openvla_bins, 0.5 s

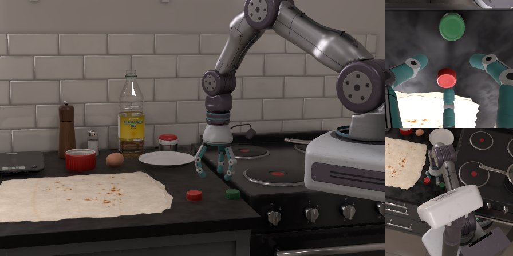R 62 112 1608, -1 98 20, -27 19 -95, 56, tips 0 -35 123, 30 17 123, -30 17 123. Camera 497, 2 -98 -20

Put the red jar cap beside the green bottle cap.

88 136 123 128 128 128 122 128 128 128 128 128 128 128 128 128
